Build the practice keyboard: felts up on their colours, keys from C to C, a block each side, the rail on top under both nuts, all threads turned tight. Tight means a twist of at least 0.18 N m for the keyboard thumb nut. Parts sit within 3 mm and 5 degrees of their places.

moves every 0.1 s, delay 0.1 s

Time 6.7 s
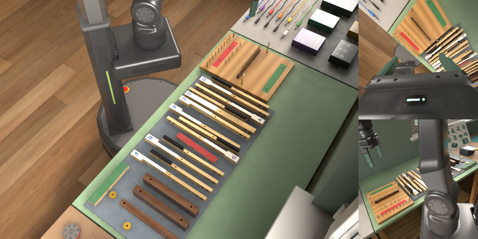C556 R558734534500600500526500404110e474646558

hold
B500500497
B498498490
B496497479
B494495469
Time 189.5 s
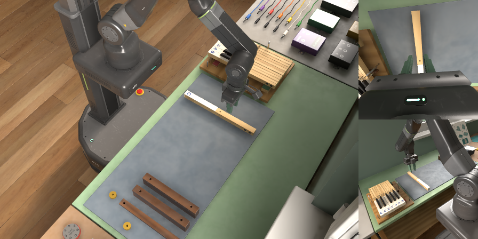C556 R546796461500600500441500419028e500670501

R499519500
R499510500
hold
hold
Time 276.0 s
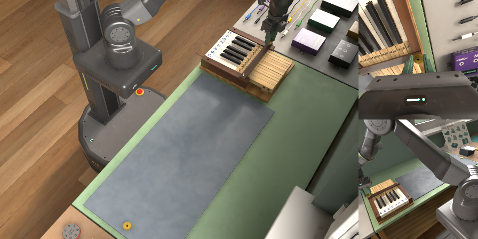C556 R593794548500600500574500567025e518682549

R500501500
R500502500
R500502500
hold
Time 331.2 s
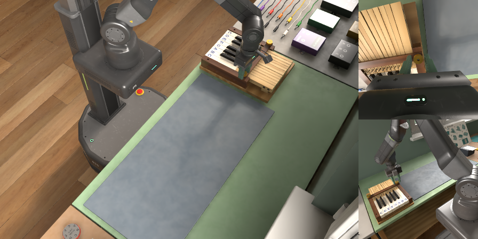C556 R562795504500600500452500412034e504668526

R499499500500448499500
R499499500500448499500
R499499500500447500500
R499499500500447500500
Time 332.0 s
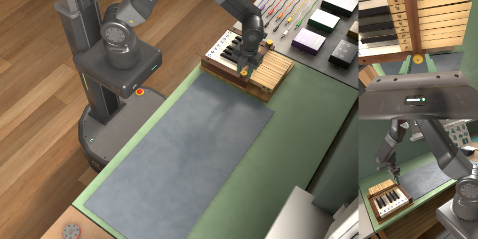C556 R562795504500600500590500457034e504668525

R499499500500448499500
R498499500500448500500
R498499500500447500500
R499500500500449500500
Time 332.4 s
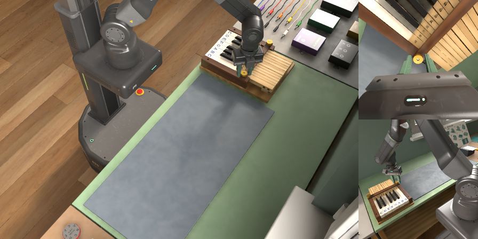C556 R562795503500600500593500536034e504668525

R499499500500459500500
R499499500500470499466
R499499500500484499500
R499498500500495500500
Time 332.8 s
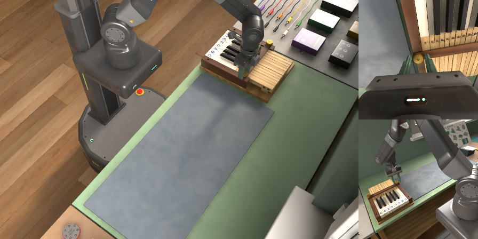C556 R562795504500600500560500580034e504667526

hold
hold
hold
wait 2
R499499501500522500500
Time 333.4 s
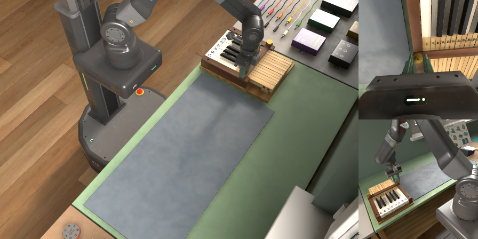C556 R562795504500600500558500581023e504667526

R499499501500544500500
R499499501500550500500
R499499501500551500500
R499499501500551500500
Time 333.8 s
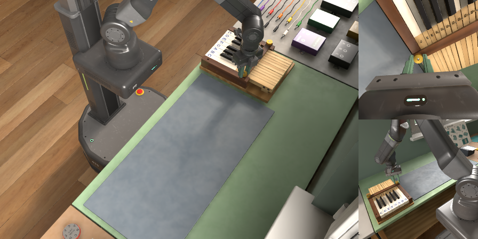C556 R562795504500600500595500532023e504667526

R499499501500551500500
R499499501500551500500
R499499501500551500500
R499499501500551500500
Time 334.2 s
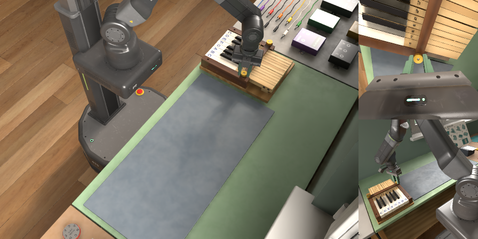C556 R562795504500600500590500456023e503667526

R499499501500551500500
R499499500500552500500
R499499500500552500500
R499499500500551500500
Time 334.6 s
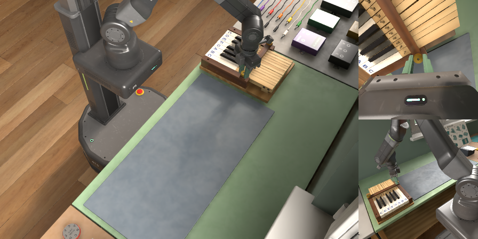C556 R562795504500600500541500409023e503667526

R499499501500550500500
R499499500500550500500
R499499500500551500500
R499499500500551500500
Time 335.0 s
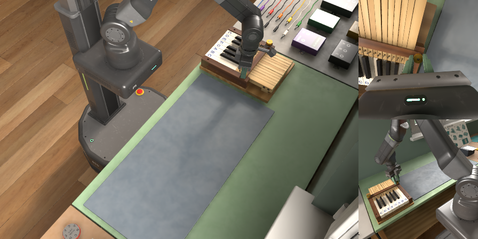C556 R562795504500600500465500406023e504667526

R499499500500551500500
R499499500500551500500
R499499500500551500500
R499499500500551500500
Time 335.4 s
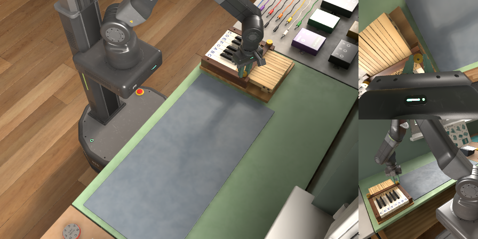C556 R562795504500600500405500468023e504667526

R499499500500550500500
R499499500500550500500
R499499500500551500500
R499499500500551500500
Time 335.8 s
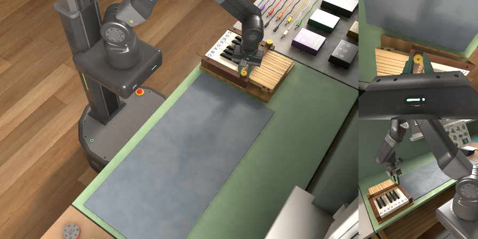C556 R562795504500600500410500544023e504667525

R499499500500551500500
R499499500500551500500
R499499500500547500511
R499498500500529500500
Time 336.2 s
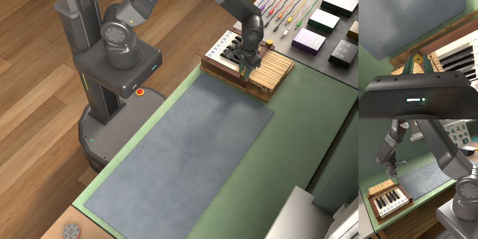C556 R562795504500600500468500595023e504667525

hold
R499498500500501500500
R498499500
hold
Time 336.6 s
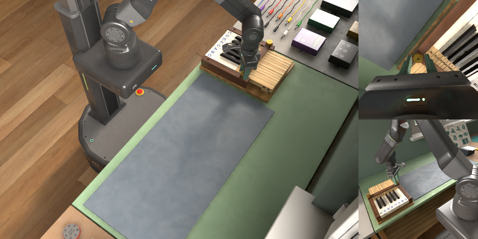C556 R562795504500600500484500599034e503667526

R499499500500496500500
R499499500500477500500
R499500500500457500500
R499500500500449500500
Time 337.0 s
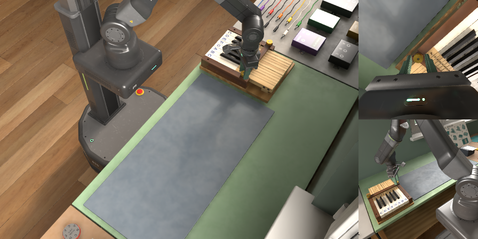C556 R562795504500600500460500592034e504667526

R499499500500448500500
R499499500500448500500
R498499500500448500500
R498499500500447500500
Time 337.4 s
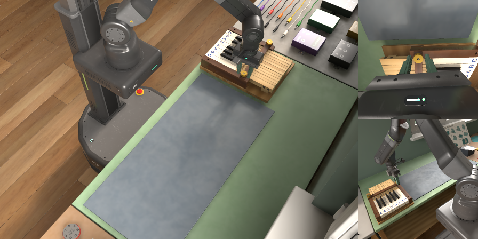C556 R562795504500600500410500544034e504668526

R499499500500447500500
R499499500500448500500
R499499500500448500500
R499499500500447500500
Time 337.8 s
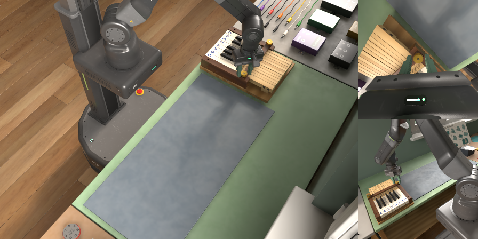C556 R562795504500600499410500456034e503667526

R499499500500447500500
R499499500500448500500
R499499500500448500500
R499499500500447500500
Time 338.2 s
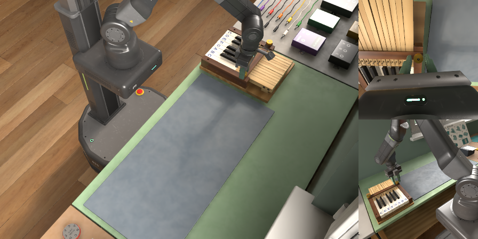C556 R562795504500600500470500404034e503667526

R499499500500447500500
R499499500500448500500
R499499500500448500500
R499499500500447500500
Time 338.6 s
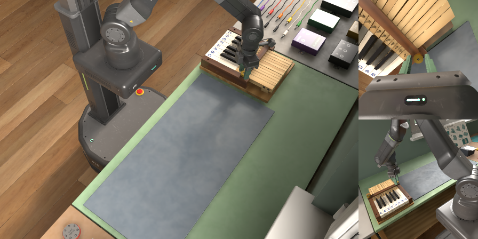C556 R562795504500600500549500413034e503667526

R498499500500447500500
R498500500500448500500
R499499500500448500500
R499499500500447500500
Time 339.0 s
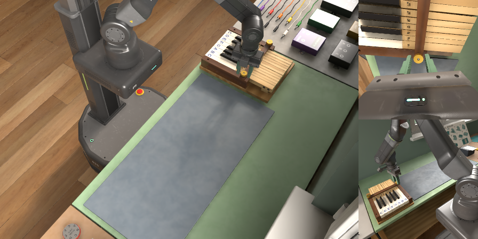C556 R562795504500600500594500466034e503667526

R499499500500447499500
R499499500500448499500
R499499500500449500500
R499499500500458500500
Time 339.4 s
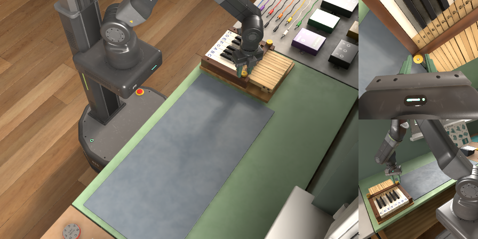C556 R562795504500600500584500554034e503667526

R499499500500470500500
R499499500500484500500
hold
hold
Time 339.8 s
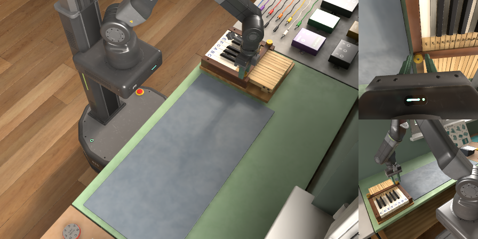C556 R562795504500600500558500581034e504667526

R498500500500500500466
hold
hold
hold
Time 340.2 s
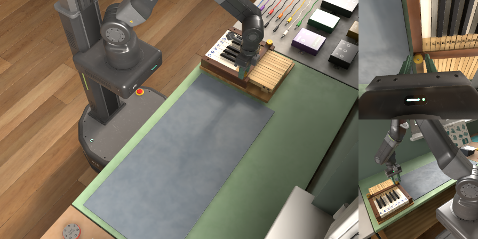C556 R562795504499600500558500582034e504668526

hold
hold
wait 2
R499499500500522499500
R499499500500544499500
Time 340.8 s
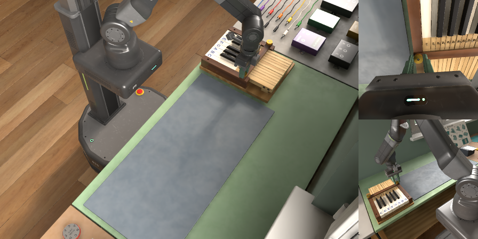C556 R562795504500600500562500579023e504667525

R499499500500551500500
R499499500500551500500
R499499500500550500500
R499499500500550500500
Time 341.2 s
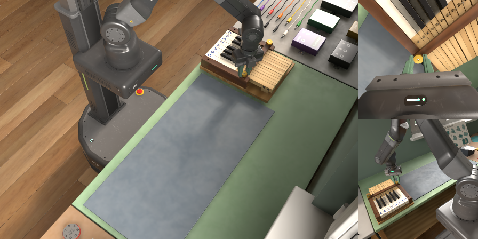C556 R562795504500600500599500513023e504667526

R499499500500551500500
R499499500500551500500
R499499500500551500500
R499499500500551500500
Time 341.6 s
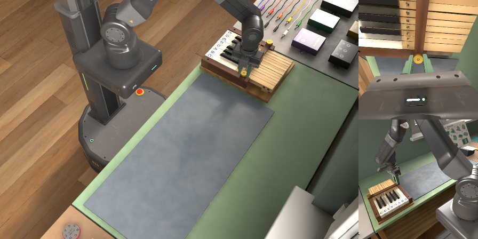C556 R562795504500600500579500439023e504667526

R499499500500551500500
R499499500500551500500
R498499500500551500500
R498499500500551500500
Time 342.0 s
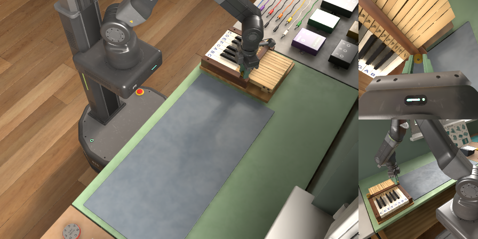C556 R562795504500600500512500401023e504667526

R498499500500551500500
R498499500500550500500
R498499500500550500500
R498499501500551500500
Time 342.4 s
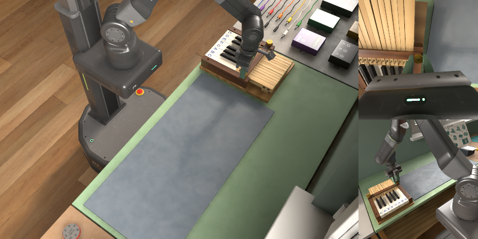C556 R562795503500600500439500421023e504667526

R499499501500551500500
R499499501500551500500
R499499501500551500500
R499499501500551500500
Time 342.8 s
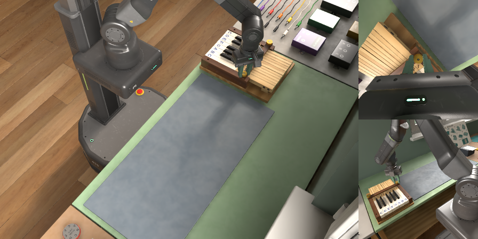C556 R562795503500600500401500488023e504668526

R499499501500551500500
R499499501500551500500
R499499501500550500500
R499499501500550500500
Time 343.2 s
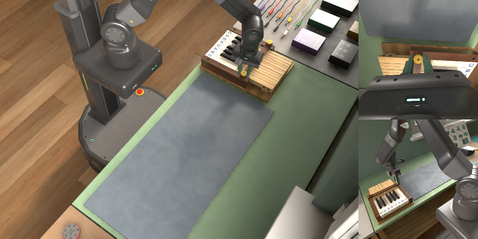C556 R562795503500600500421500561023e504668526

R499499501500551500500
R499499501500548500511
R499499501500529500500
R499499500500509500500
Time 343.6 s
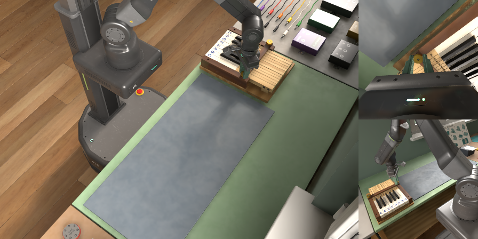C556 R562795504500600500481500598023e504668526

R499499500500501500500
hold
hold
R499499500500496500500
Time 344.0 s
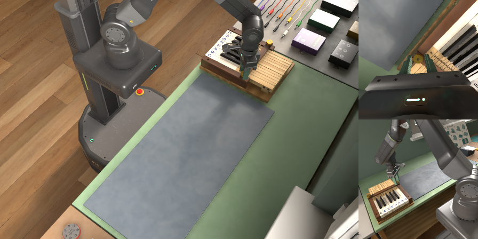C556 R562795504500600500484500599034e504668526

R499499500500478500500
R499499500500458500500
R499499500500449500500
R499499500500447500500
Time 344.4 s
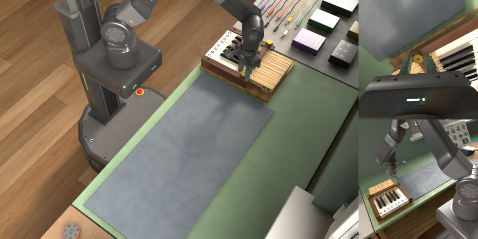C556 R562795504499600500436500576034e504668526

R499499500500447500500
R499499500500447500500
R499499500501447500500
R499499500501448500500
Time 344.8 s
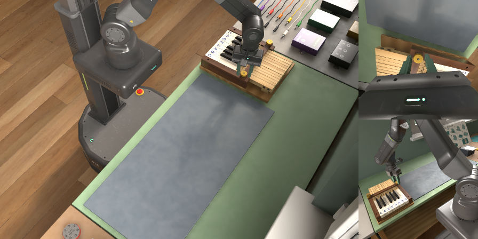C556 R562795504500600500400500505034e504668526

R499499500500448499500
R498499500500447499500
R498499500500447500500
R499499500500448500500
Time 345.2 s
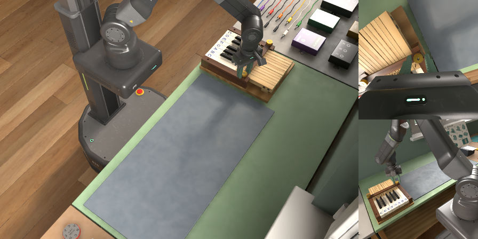C556 R562795504500600500428500431034e503667526

R499499500500448500500
R499499500500448500500
R499499500500447500500
R499499500499447500500
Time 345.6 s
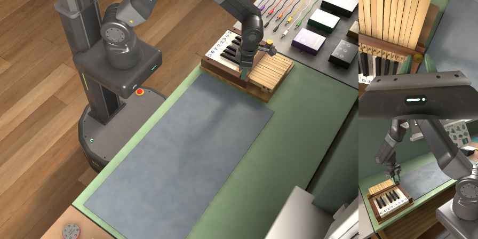C556 R562795504500600500500500400034e504667525

R499499500499448500500
R499499500500448500500
R499500500500447500500
R499500500500447500500
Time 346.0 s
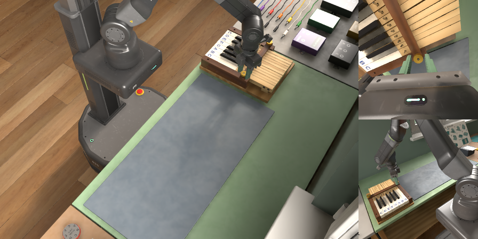C556 R562795504500600500573500432034e504667526

R499499500500448500500
R499499500500448500500
R499499500500447500500
R499499500500447500500
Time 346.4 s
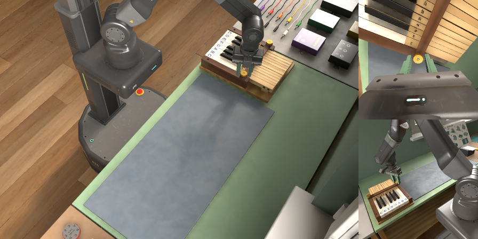C556 R562795504500600500600500506034e504668526

R498499500500448500500
R498499500500449500500
R499499500501458499500
R499499500501470499500
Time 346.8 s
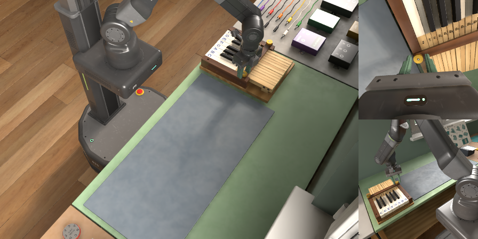C556 R562795504500600500569500572034e504667525

R499499500500484500500
hold
hold
R499499500500501500466
R499500500
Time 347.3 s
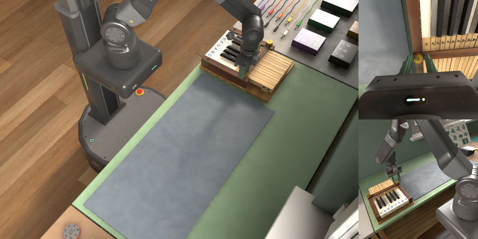C556 R562795504500600500558500581034e504668525

hold
hold
hold
hold
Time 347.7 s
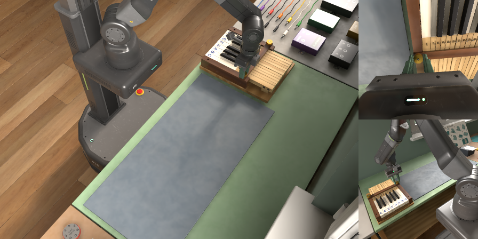C556 R562795504499600500559500581023e504668525

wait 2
R499499500500521499500
R499499500500543499500
R499499500500550500500
R499499500500551500500
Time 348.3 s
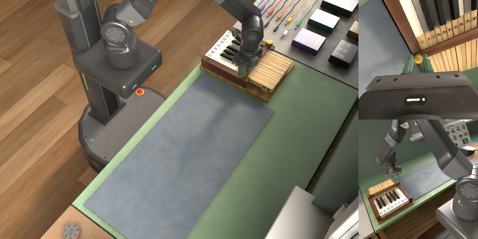C556 R562795504500600500591500541023e504668525

R499499500500551500500
R499499500500550500500
R499499500500550500500
R499499500500551500500
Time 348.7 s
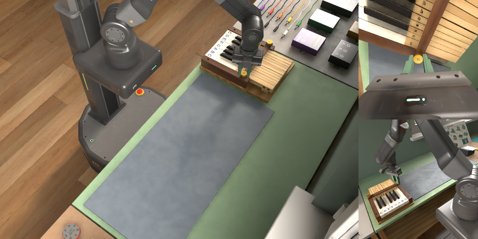C556 R562795504500600500594500465023e504668525

R499499500500551500500
R499499500500551500500
R499499500500551500500
R499499500500550500500
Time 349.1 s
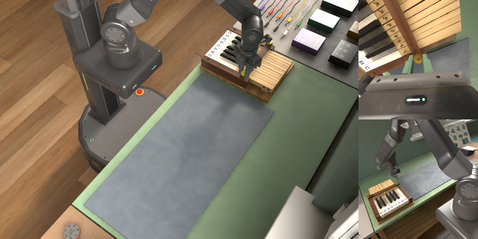C556 R562795504500600500541500409023e504668525

R499499500500550500500
R499499500500551500500
R499499500500551500500
R499499500500551500500
